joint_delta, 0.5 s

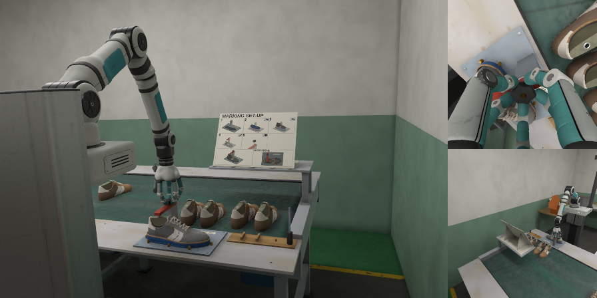R joints -3 52 102 -1 25 89, 572 26 142, 0 -1 -100, 8 -100 1, 32, tips 0 -23 146, 21 -12 147, 18 17 147, -13 20 147, -22 -3 147. Torso joints 892. Base. Camera -626 -634 578, 93 32 -17, 32 -95 -5

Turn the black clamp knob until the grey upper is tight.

R499485507498509448523t500486500i513500499m505512499r492512498l489494499 B500500500
